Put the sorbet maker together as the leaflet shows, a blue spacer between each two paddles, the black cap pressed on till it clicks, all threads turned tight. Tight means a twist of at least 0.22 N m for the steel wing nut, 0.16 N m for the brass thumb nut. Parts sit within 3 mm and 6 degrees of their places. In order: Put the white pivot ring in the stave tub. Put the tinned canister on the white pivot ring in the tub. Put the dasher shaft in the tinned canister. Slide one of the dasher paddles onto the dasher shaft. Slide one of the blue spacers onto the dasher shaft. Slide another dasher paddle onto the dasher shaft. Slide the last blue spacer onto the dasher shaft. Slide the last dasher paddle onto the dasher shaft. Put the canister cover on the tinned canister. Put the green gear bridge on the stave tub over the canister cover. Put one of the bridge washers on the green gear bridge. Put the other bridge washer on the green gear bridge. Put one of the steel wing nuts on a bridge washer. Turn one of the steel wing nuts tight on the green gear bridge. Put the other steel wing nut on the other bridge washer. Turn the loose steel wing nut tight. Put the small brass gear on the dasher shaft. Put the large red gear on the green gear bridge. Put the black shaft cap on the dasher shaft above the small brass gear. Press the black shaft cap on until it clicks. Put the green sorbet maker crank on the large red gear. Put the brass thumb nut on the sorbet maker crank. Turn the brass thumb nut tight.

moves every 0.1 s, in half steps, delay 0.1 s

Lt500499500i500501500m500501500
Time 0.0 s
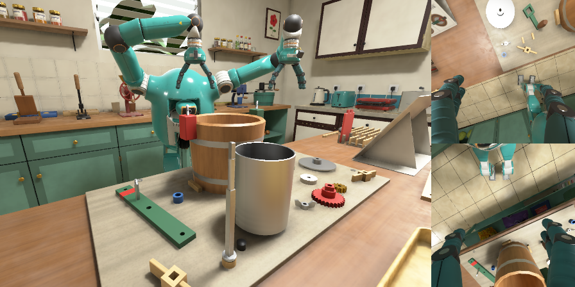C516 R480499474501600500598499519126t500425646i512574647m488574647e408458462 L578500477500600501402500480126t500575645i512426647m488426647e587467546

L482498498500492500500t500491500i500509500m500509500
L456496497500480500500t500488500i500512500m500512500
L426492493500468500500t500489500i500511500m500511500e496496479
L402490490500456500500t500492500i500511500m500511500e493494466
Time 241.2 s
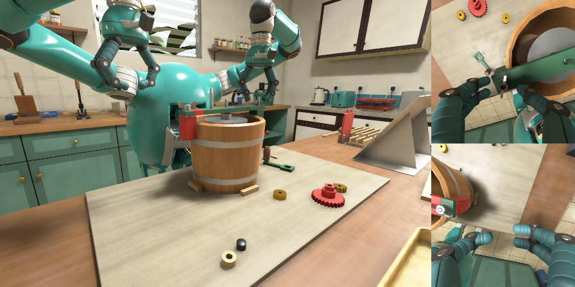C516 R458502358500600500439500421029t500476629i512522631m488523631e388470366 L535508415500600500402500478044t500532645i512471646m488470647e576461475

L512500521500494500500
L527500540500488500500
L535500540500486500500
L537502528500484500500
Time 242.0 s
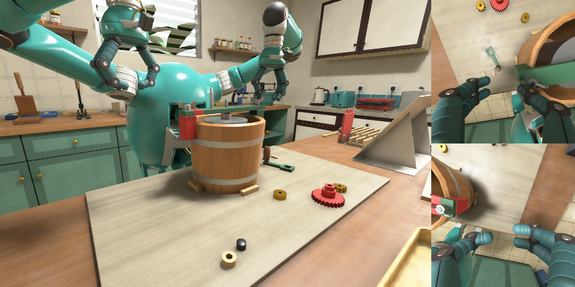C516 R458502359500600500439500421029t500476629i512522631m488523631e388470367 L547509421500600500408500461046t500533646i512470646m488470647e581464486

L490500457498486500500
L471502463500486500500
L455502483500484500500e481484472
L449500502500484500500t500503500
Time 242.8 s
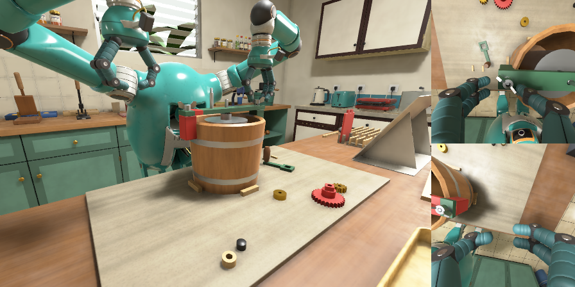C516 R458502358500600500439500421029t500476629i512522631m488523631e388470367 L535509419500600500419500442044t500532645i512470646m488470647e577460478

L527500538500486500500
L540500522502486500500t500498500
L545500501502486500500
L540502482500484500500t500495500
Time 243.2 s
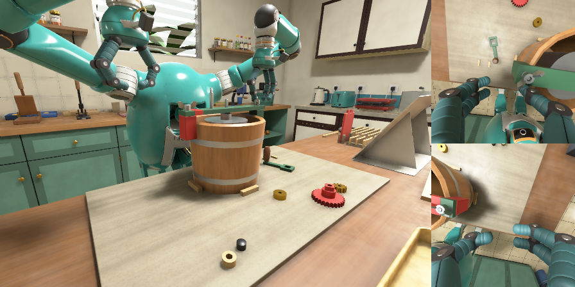C516 R458502359500600500439500421029t500476629i512522631m488523631e388470367 L541509426500600500426500433048t500536646i512470646m488470647e580461487

L528502465500484500500t500495500e493498482
L508500453500484500500t500496500
L482500456500484500500
L464500466500484498500t500501500
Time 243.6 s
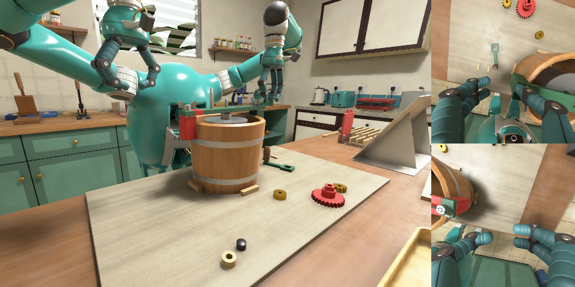C516 R458502359500600500439500421029t500476629i512522631m488523631e388470366 L545509418499600500434500425041t500528645i512470646m488470647e580461484

L452502486500484498500t500503500
L450502506500486500500t500504500
L458500528500486502500
L471500543500486500500t500503501
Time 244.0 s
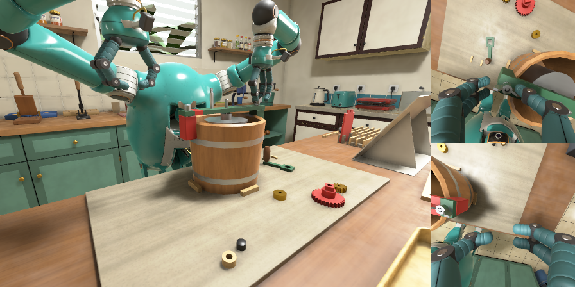C516 R458502358500600500439500421029t500476629i512522631m488523631e388470366 L536509416500600500443500418042t500530645i512470646m488470647e576459478

L492500549500486500500t500502501
L511500547500486500500e513494547
L530500533500484500500
L542500517500484500500t500497499
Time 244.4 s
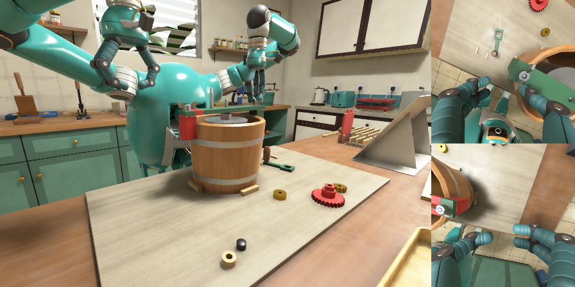C516 R458502358500600500439500421029t500476629i512522631m488523631e388470366 L535509426500600500453500412047t500535646i512470646m488470647e578458485

L544500495502484500500t500496499
L540500475500484500500t500496499
L520502459500484500500t500497499
L500502451500484500500
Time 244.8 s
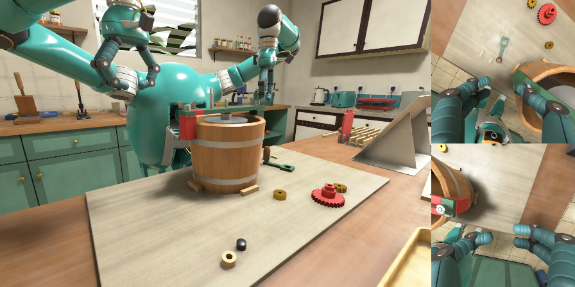C516 R458502359500600500439500421029t500476629i512522631m488523631e388470367 L543509424500600500463500407042t500529645i512470646m488470647e580459489

L476502456500486500500
L459500469500486500500t500503501
L451500490500484500500
L449500510500484500500t500504501e484480491
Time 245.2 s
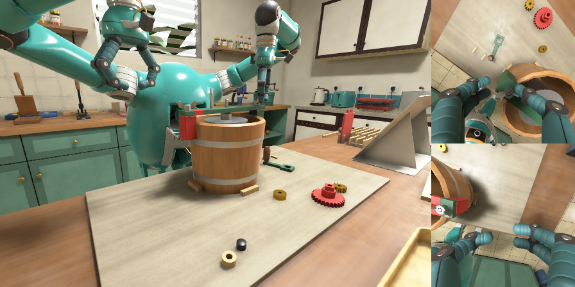C516 R458502358500600500439500421029t500476629i512522631m488523631e388470366 L538509416500600500474500403041t500529645i512470646m488470647e577458480

L459500531500486500500
L475500544500486500500t500502500
L496500548500486500500
L518500544500486500500
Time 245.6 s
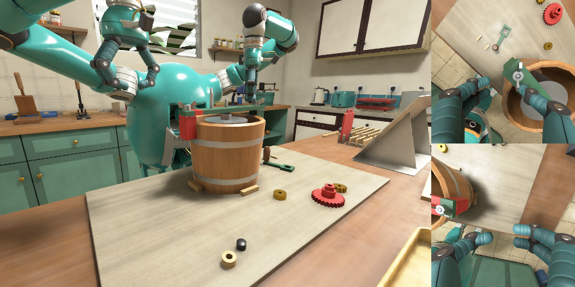C516 R458502358500600500439500421029t500476629i512522631m488523631e388470366 L530509423500600500485500401047t500534646i512470646m488470647e575455481

L535500529500484500500t500497500
L543500511502484500500t500496500
L543502488502484500500t500495500
L535502468500484500500
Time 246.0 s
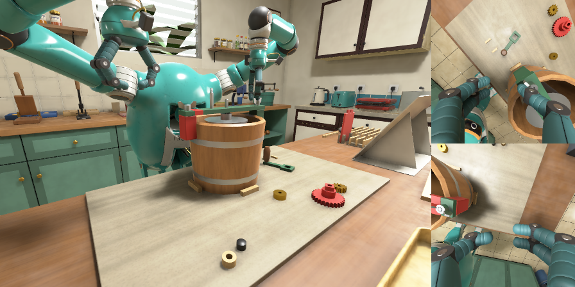C516 R458502359500600500439500421029t500476629i512522631m488523631e388470366 L537509428500600500496500400045t500532646i512470646m488470647e578456489

L515502454500484500500t500499500
L493502452500484500500e482490460
L471500460500486500500t500502500
L456500475500486500500t500503500
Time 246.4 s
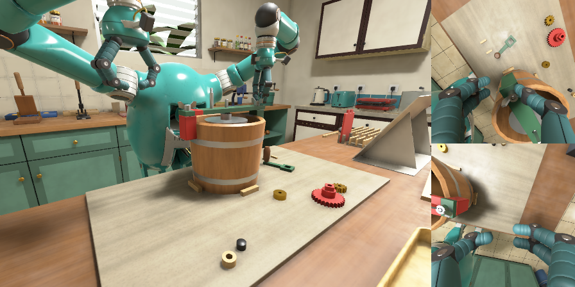C516 R458502358500600500439500421029t500476629i512522631m488523631e389470366 L539510419500600500508500400040t500528645i512470646m488470647e577457484

L452500496500486500500t500504500
L456500514500486500500
L473500513t500502500
L489496506
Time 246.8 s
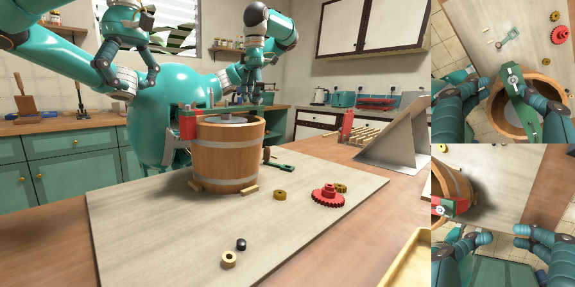C516 R458502358500600500439500421029t500476629i512522631m488523631e389470366 L530510419500600500519500402045t500533645i512470646m488470647e573454479

L494484499500500500500t500499500
L499472494t500498500
L520478484
L542494476t500498500
